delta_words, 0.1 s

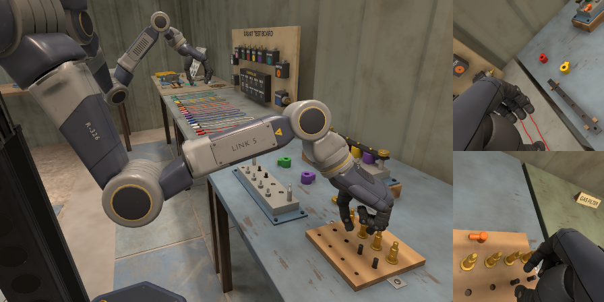R 233 352 408, -1 100 0, 95 1 -32, 9, tips 15 29 124, 15 64 125, 6 43 74, -10 40 66, -22 39 59. L -115 174 1055, 0 100 0, -99 0 -15, 39, tips 15 -20 124, 21 -75 125, 4 -74 125, -12 -75 122, -27 -77 109. Base. Camera 425, -2 41 91, 100 5 0

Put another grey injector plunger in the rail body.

R right 5 down 12 near 8 tipaway 0 open 1t500500500i500500500m500500500r500500500l500500500 L right 0t500500500i500500500m500500500l500500500 B500500500
